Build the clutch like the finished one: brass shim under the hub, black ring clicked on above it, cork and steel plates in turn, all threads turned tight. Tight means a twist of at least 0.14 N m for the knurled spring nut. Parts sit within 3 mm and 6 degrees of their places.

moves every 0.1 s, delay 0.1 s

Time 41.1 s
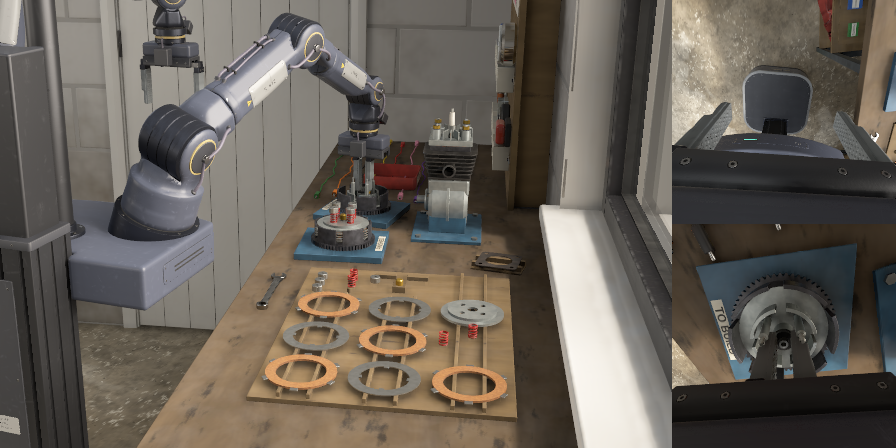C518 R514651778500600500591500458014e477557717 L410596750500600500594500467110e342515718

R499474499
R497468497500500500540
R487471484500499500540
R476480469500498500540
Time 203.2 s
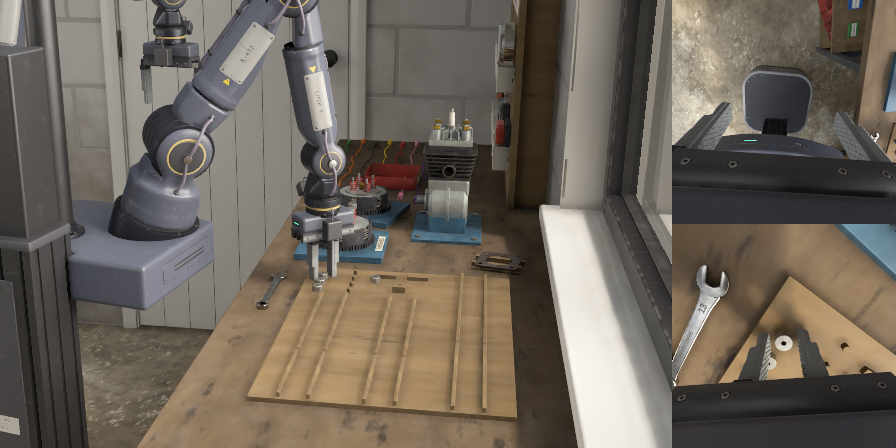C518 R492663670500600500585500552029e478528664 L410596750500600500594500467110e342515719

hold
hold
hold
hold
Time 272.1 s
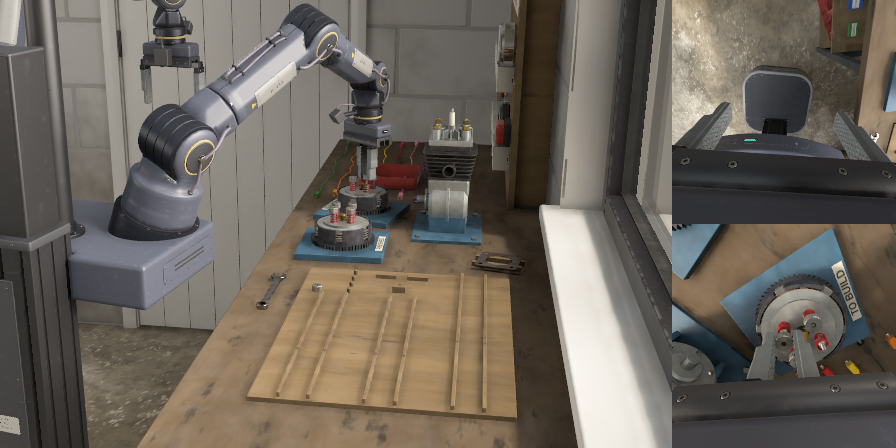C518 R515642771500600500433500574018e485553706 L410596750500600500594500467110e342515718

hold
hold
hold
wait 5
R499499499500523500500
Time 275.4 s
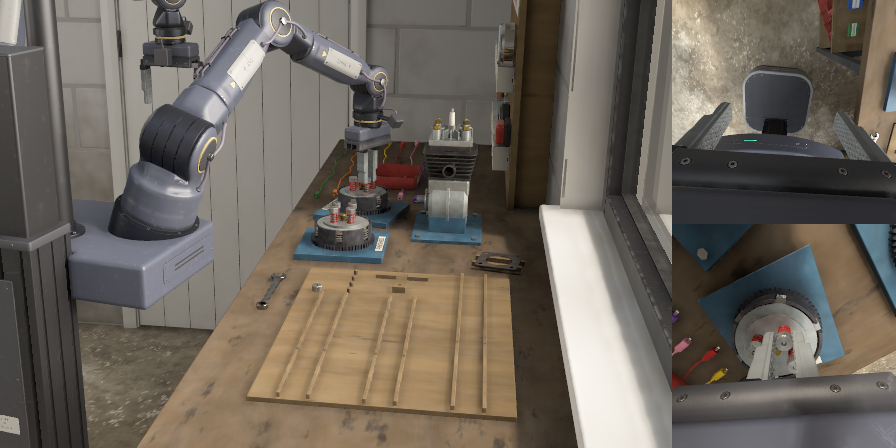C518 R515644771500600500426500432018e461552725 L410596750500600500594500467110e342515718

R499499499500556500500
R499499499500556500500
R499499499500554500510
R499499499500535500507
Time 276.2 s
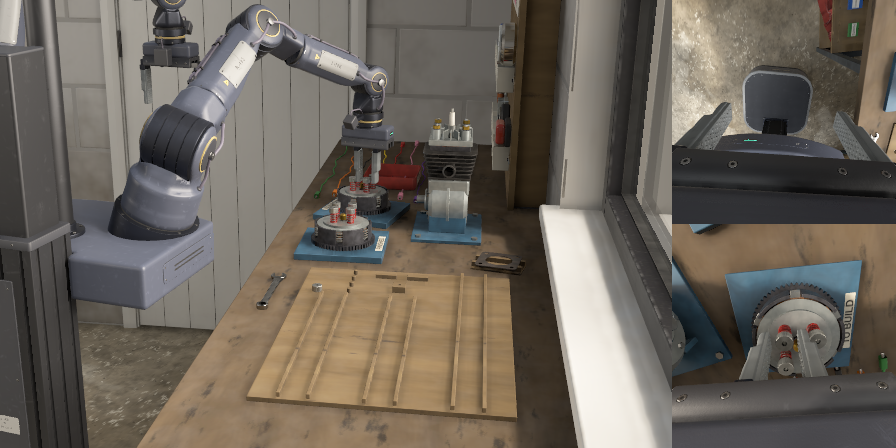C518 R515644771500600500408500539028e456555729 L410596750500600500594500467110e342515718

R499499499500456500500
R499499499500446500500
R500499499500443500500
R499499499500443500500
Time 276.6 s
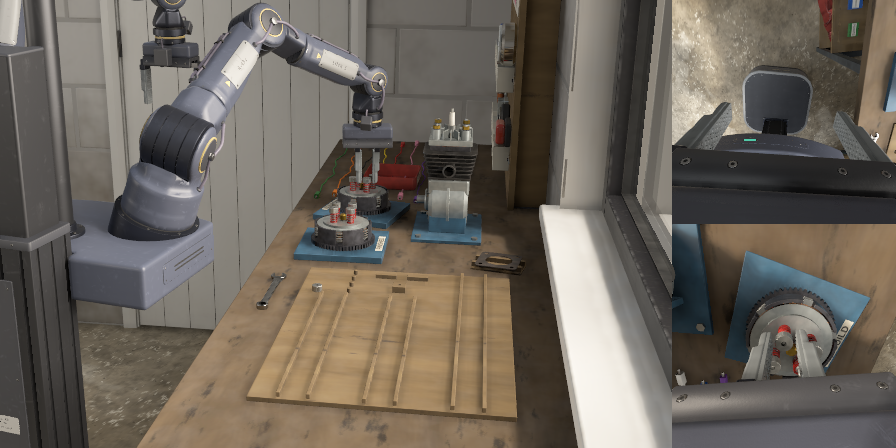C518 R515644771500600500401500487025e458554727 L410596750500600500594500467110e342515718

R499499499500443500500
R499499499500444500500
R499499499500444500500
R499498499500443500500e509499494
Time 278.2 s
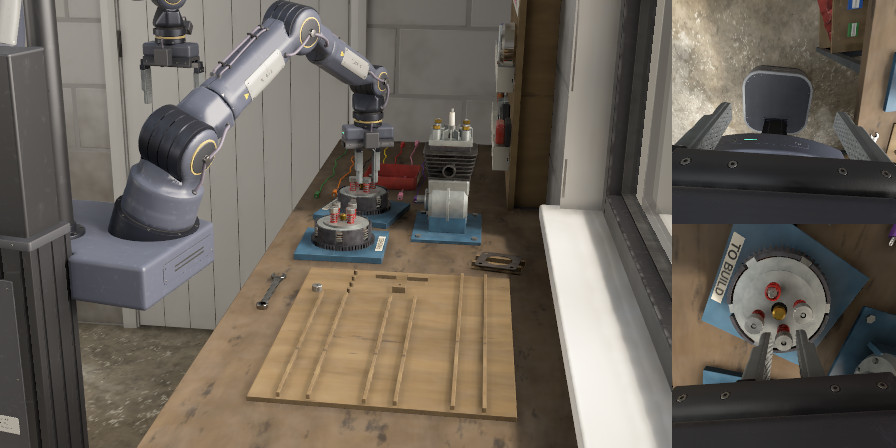C518 R515644771500600500595500531025e476550713 L410596750500600500594500467110e342515718

R499499500500443500500
R499499499500444500500
R499499499500444500500
R499499499500443500500
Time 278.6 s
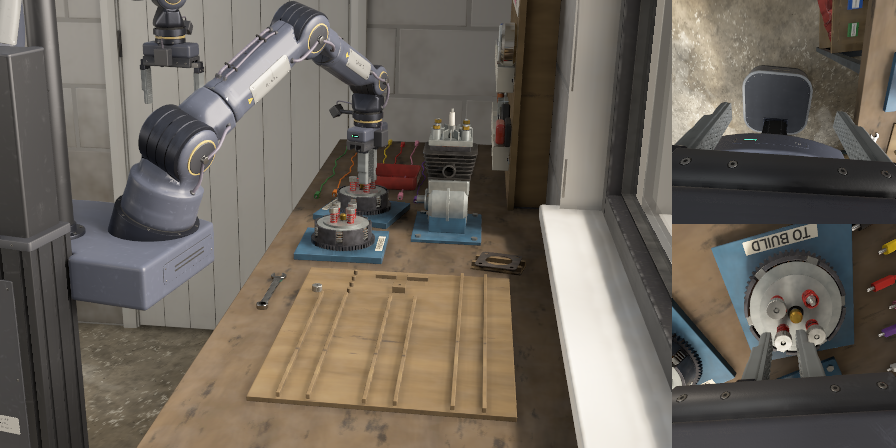C518 R515644771500600500542500591025e480551709 L410596750500600500594500467110e342515718

R499499499500444500500e507504496
R498499500500444500500
R498499500500447500500
R499499499500467500500
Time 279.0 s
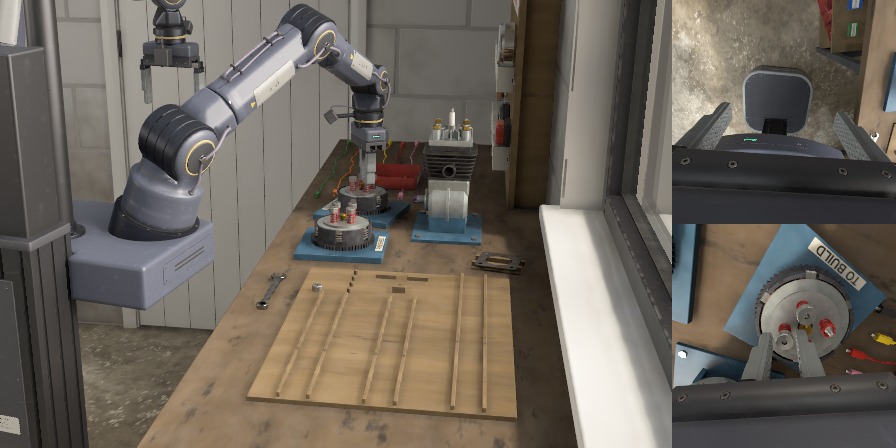C518 R515644771500600500460500592025e484553707 L410596750500600500594500467110e342515718

R499499499500487500500
hold
R499499500500500500475
hold
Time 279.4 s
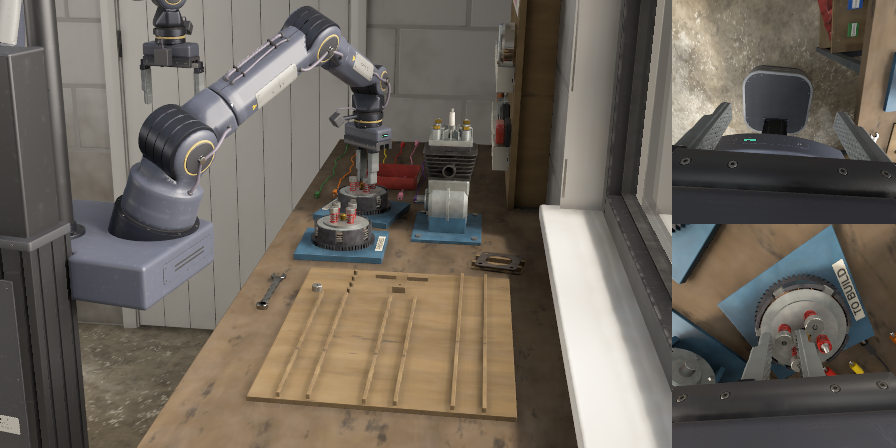C518 R515644771500600500435500576025e485554706 L410596750500600500594500467110e342515718

hold
hold
hold
hold
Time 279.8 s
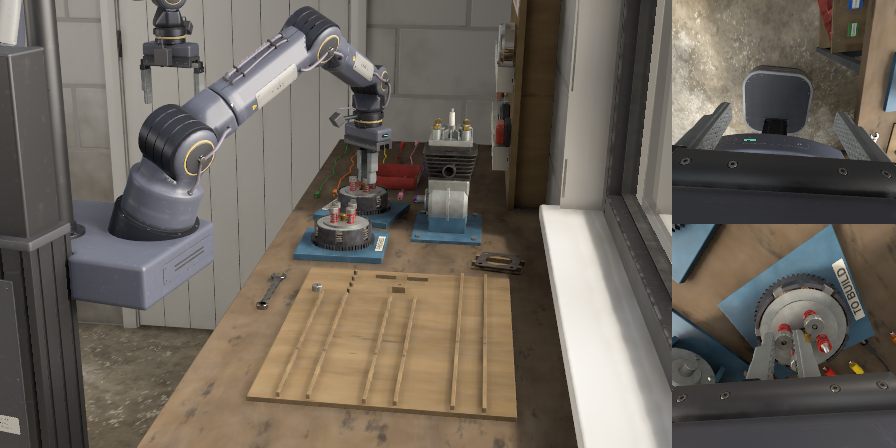C518 R515644771500600500435500576018e485554706 L410596750500600500594500467110e342515718

hold
hold
R499499499500523500500
R499499499500547500500
R499499499500557499500
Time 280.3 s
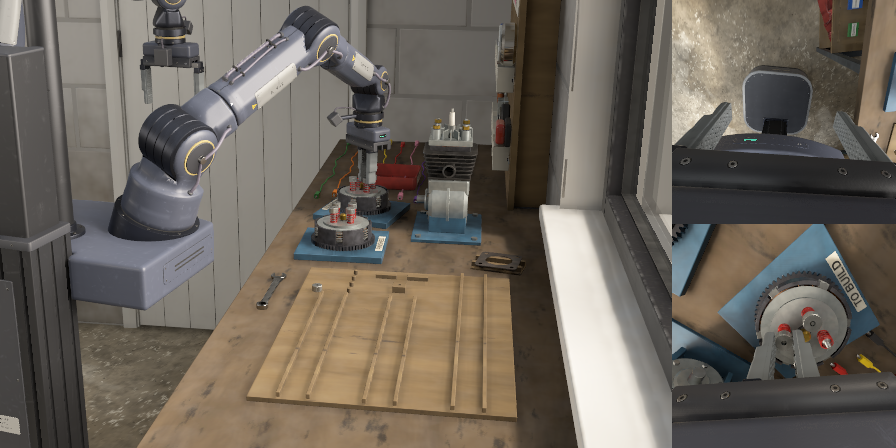C518 R515644771500600500454500589018e485554706 L410596750500600500594500467110e342515718

R499499499500556499500
R499499499500556500500
R499499500500557500500
R499499500500557499500
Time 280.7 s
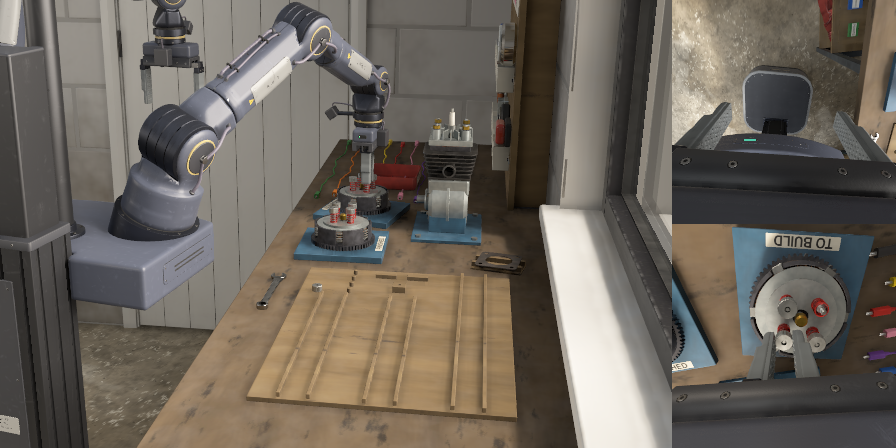C518 R515644771500600500535500594018e481552709 L410596750500600500594500467110e342515718

R499499500500556499500
R499499500500557500500
R499499500500557500500
R499499500500557499500
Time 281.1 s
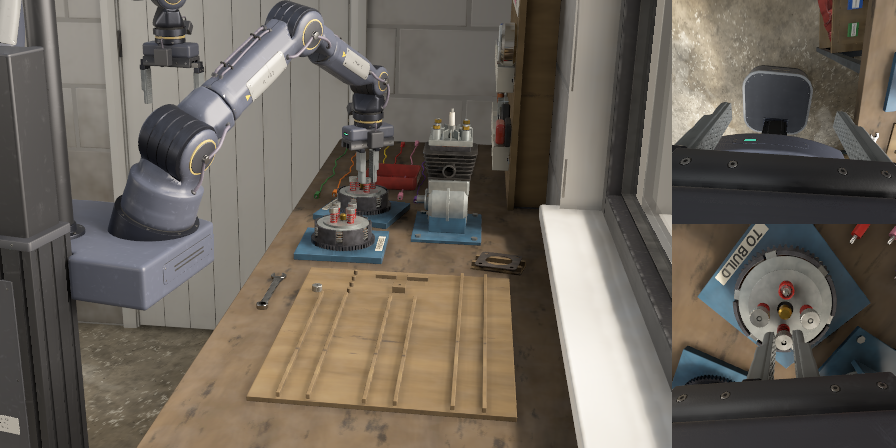C518 R515644771500600500592500538018e477551712 L410596750500600500594500467110e342515718

R499499500500558499500
R499499500501556500500e487499510
R499499500501556500500
R499499500500557499500
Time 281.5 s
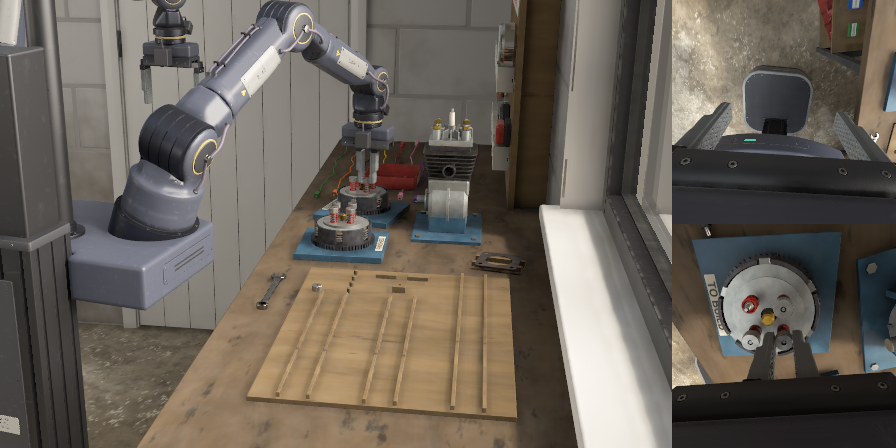C518 R515644771500600500590500457018e472550716 L410596750500600500594500467110e342515718

R499499500500558499500
R499499500500557500500
R500499499500557500500
R500499499500557500500
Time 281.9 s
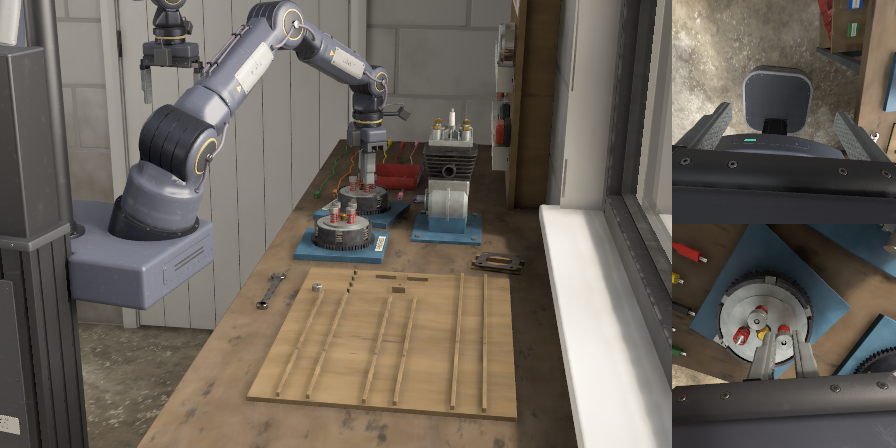C518 R515644771500600500527500404018e468550719 L410596750500600500594500467110e342515718

R500499499500556500500
R499499499500556499500
R499499499500556499500
R499499499500557500500
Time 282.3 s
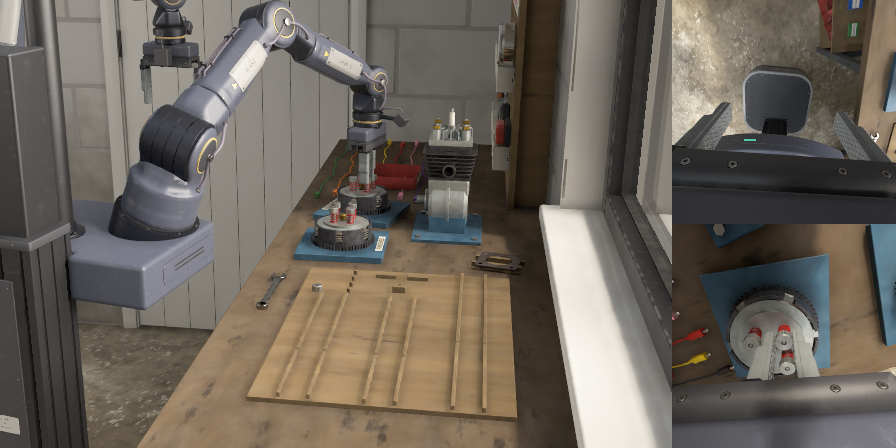C518 R515644771500600500447500415018e463551723 L410596750500600500594500467110e342515718

R500499499500557500500
R499499499500558500500
R499499499500556500500
R499499499500557500500
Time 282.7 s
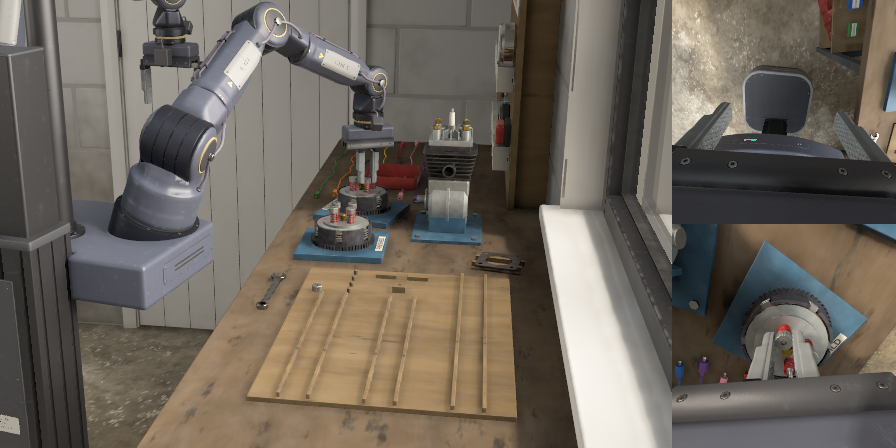C518 R515644771500600501402500481018e459553726 L410596750500600500594500467110e342515718

R499499499499554500510e489510511
R499499499499534500507
R499499499500512499500
hold
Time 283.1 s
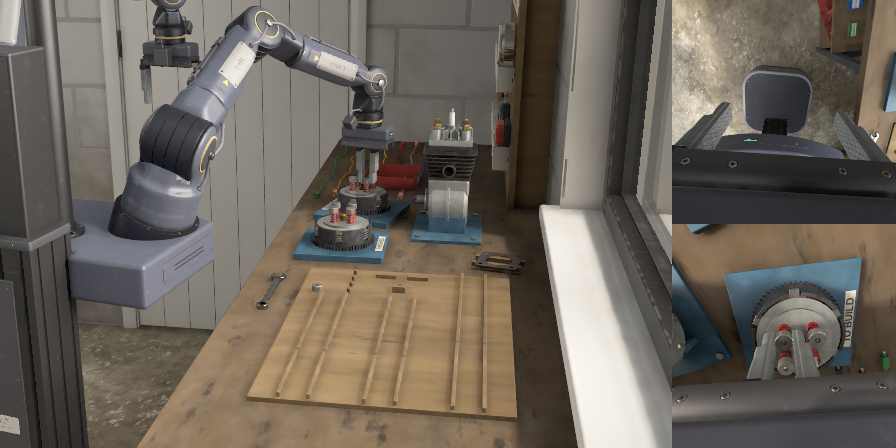C518 R515644771500600500409500542018e456556730 L410596750500600500594500467110e342515718

R499499499500500500500
hold
R499499499500496500500
R499499499500477500500
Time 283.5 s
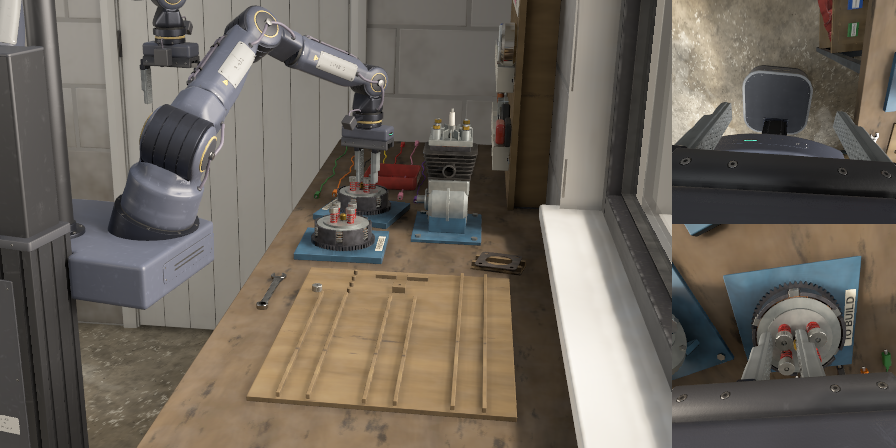C518 R515644771500600500409500541025e455556730 L410596750500600500594500467110e342515718

R499499499500456500500
R500499499500445500500
R499499499500444500500
R499499499500443500500
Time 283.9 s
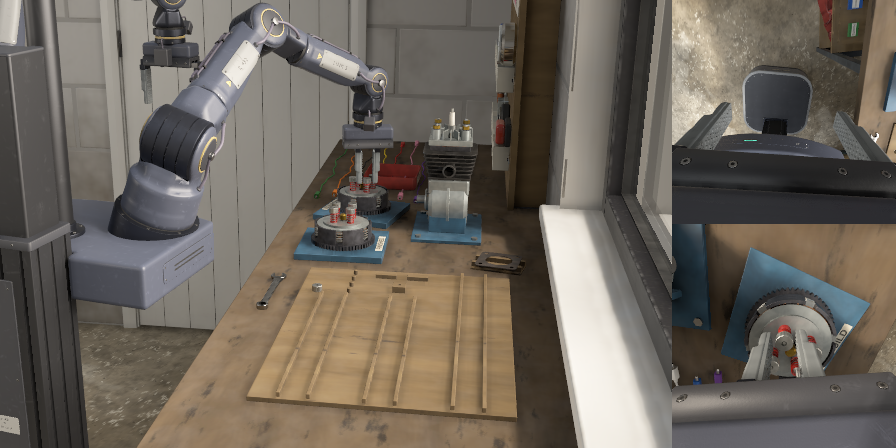C518 R515645771500600500402500480025e458554727 L410596750500600500594500467110e342515718

R499499500500443500500
R500499499500443500500
R499498499500443500500
R499499499500444500500
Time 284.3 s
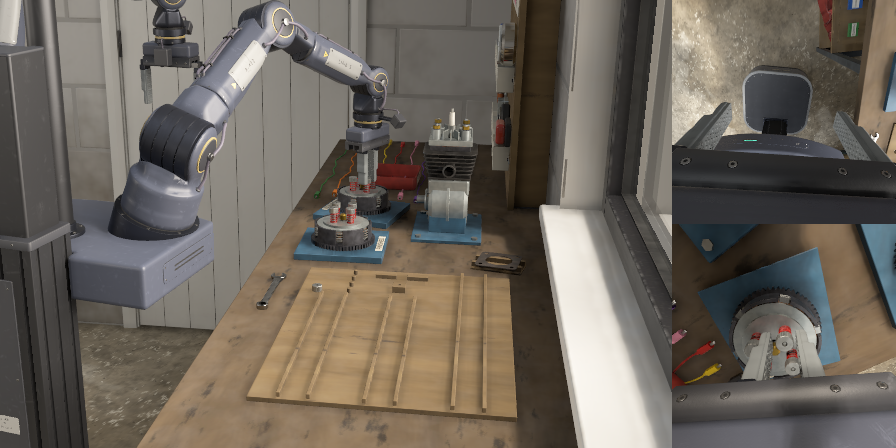C518 R515645771500600500450500413025e463552724 L410596750500600500594500467110e342515718

R499499500500444500500
R499499500500443500500
R499498499500443500500e507499494
R499498499500443500500
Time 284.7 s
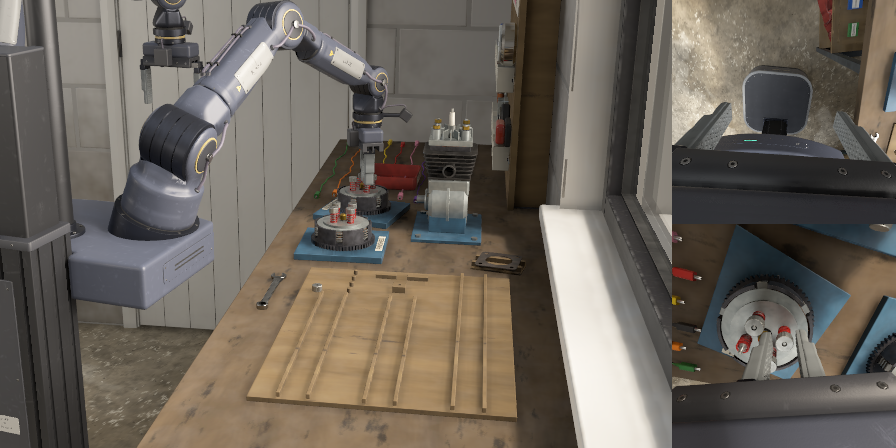C518 R515644771500600500530500405025e467551720 L410596750500600500594500467110e342515718

R498499500500444500500
R499499499500444500500
R499499499500444500500
R499499499500443500500
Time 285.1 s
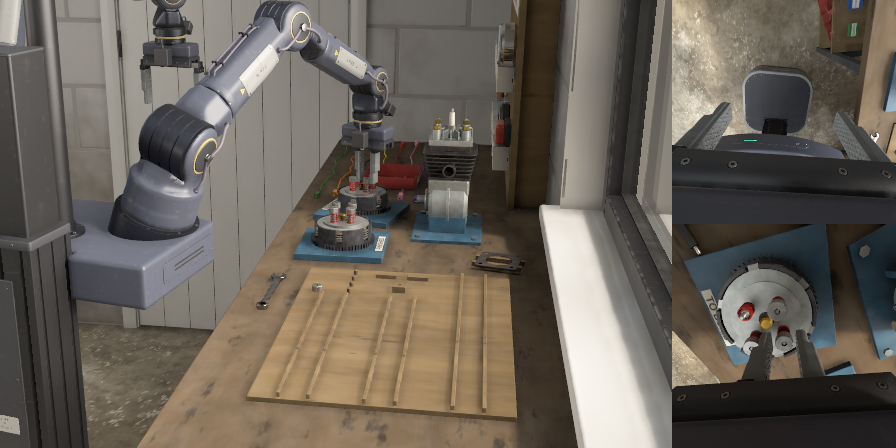C518 R515644771500600500591500458025e471550717 L410596750500600500594500467110e342515718

R499499499500443500500
R499499499500444500500
R499499499500444500500
R499499500500444500500
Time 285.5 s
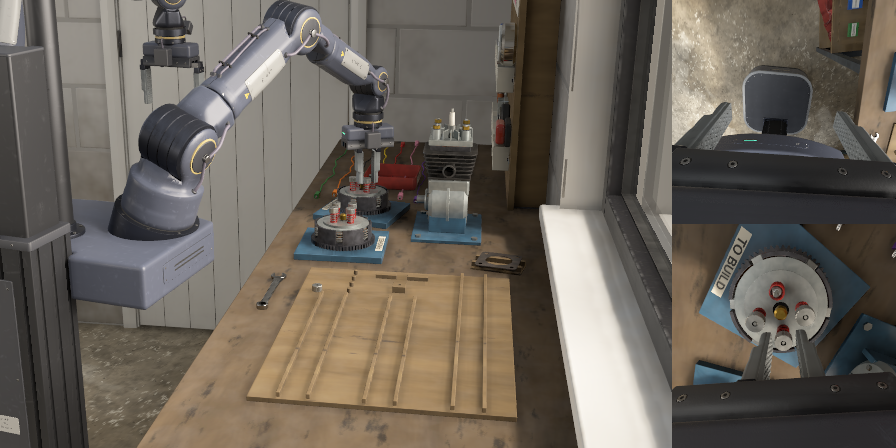C518 R515644771500600500592500539025e476550713 L410596750500600500594500467110e342515718

R499499500500443500500
R499499499500443500500
R499498499500443500500
R499498499500442500500
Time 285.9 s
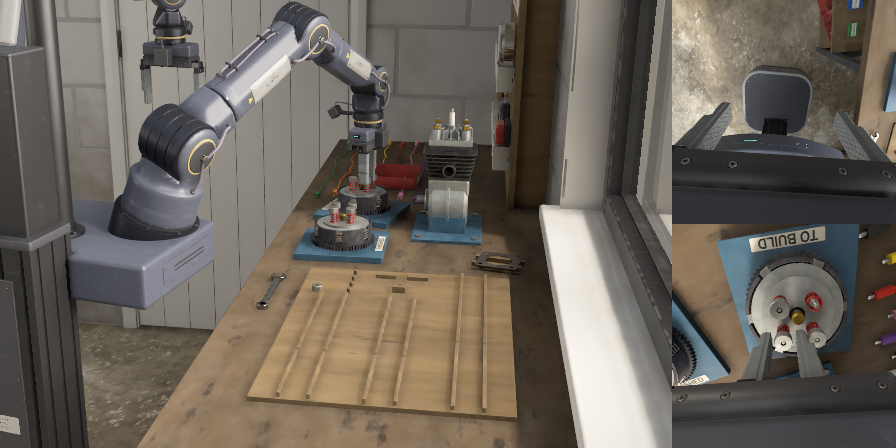C518 R516644771500600500533500594025e480552710 L410596750500600500594500467110e342515718

R499499500501443500500
R499499500501444500500
R499499499500447500500
R498499499500467500500
